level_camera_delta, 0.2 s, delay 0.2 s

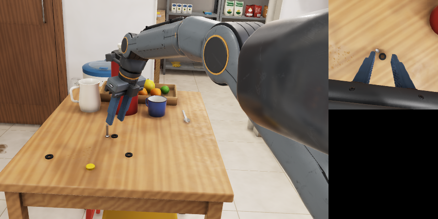R -142 430 952, -27 94 19, 63 2 77, 40. Camera 1250, 2 38 93, 100 -6 0

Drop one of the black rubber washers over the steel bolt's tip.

R508513503502465505500
